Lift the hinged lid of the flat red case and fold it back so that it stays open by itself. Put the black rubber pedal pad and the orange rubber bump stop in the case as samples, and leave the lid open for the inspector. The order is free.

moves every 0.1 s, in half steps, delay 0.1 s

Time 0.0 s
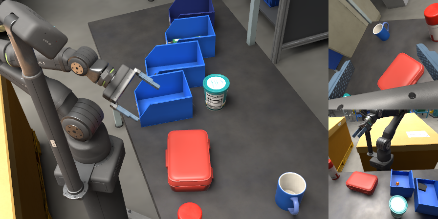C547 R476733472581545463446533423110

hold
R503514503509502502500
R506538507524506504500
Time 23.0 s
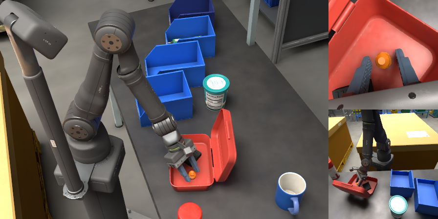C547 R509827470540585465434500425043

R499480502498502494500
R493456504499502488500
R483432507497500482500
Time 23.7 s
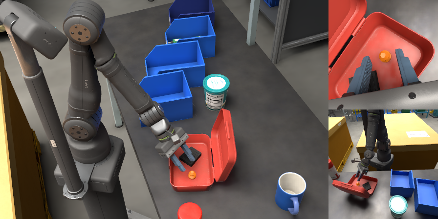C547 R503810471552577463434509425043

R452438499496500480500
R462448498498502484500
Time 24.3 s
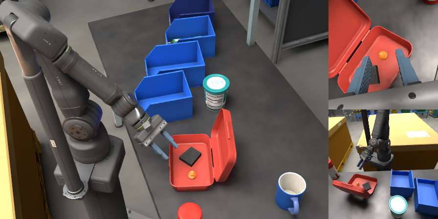C547 R491793471565565461436519425043

hold
hold
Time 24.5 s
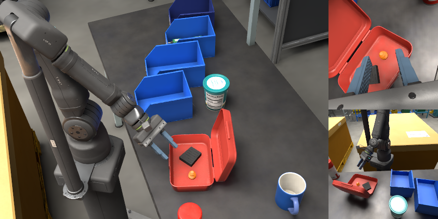C547 R491793471565565461436519425043

hold
hold
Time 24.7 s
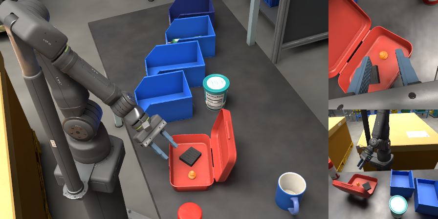C547 R491793471565565461436519425043

hold
hold
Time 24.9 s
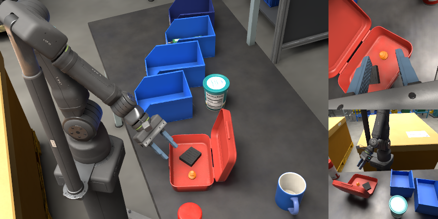C547 R491793471565565461436519425043

hold
hold
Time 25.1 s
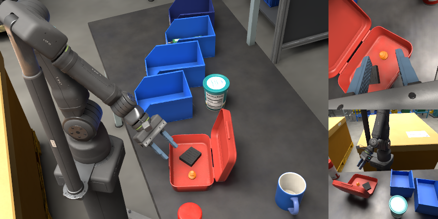C547 R491793471565565461436519425043

hold
hold
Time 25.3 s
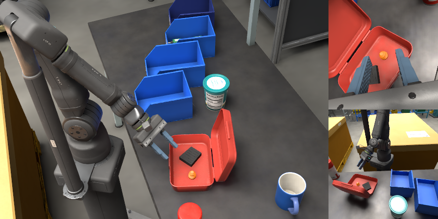C547 R491793471565565461436519425043

done
